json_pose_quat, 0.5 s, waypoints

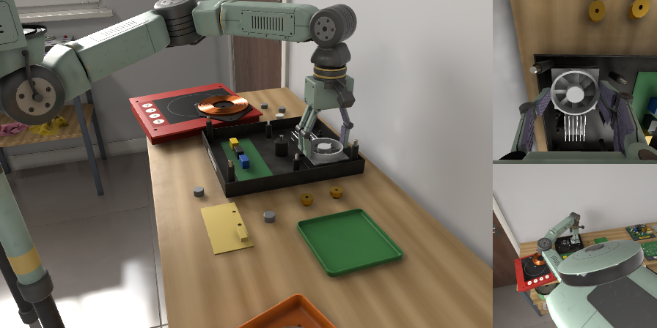R 669 -375 52, 0 0 -100, -87 50 0, 78. Base. Camera 15 -794 441, 61 62 -50, 70 -72 -3
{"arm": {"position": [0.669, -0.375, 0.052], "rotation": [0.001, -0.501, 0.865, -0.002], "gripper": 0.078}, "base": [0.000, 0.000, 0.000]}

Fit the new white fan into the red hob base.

{"arm": {"position": [0.669, -0.376, 0.029], "gripper": 0.073}}
